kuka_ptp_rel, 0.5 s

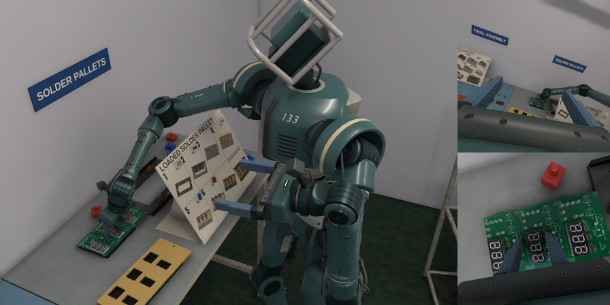R joints 74 34 -101 73 56 -73 -73, 573 -285 38, 24 -35 -91, -83 -56 0, 41. L joints 38 34 30 121 -83 91 -4, 409 276 512, 60 -80 -7, -79 -60 10, 110. Torso joints 498. Base. Camera 740 893 1041, -39 -74 -55, -87 48 -4

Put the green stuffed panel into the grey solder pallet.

R: PTP_REL {A1 -0.61, A2 -0.36, A3 -0.02, A4 -1.23, A5 -0.19, A6 0.82, A7 -0.40}
R: GRIP(1.4)
